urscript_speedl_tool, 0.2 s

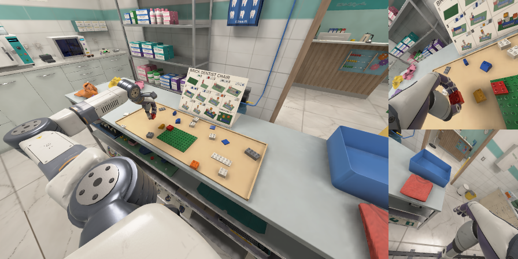R 537 209 -280, 0 100 0, 78 0 62, 96, tips 15 -12 123, 21 106 124, 4 106 125, -13 107 122, -28 104 102. L -248 423 655, 0 100 0, -20 0 -98, 25, tips 16 -27 124, 24 -67 125, 7 -68 125, -10 -43 56, -22 -41 51. Base. Head 52 39. Camera 516, 0 63 78, 100 0 0

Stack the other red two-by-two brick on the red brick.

speedl(in_tool([0.000, 0.000, 0.000, 0.00, 0.00, 0.00]), a=5) # right
rq_move(0) # right
set_thumb([0.000, 0.000, 0.000]) # right
set_index([0.000, 0.000, 0.000]) # right
set_middle([0.000, 0.000, 0.000]) # right
set_ring([0.000, 0.000, 0.000]) # right
set_little([0.000, 0.000, 0.000]) # right
speedl(in_tool([0.227, 0.021, 0.026, 0.02, 0.00, 0.87]), a=5) # left
rq_move(227) # left
set_thumb([0.000, 0.000, 0.000]) # left
set_index([-0.002, -0.005, 0.005]) # left
set_middle([0.000, 0.000, 0.000]) # left
set_ring([0.000, 0.000, 0.000]) # left
set_little([0.000, 0.000, 0.000]) # left
set_base([0.000, 0.000, 0.00])
set_head([0.00, 0.00])
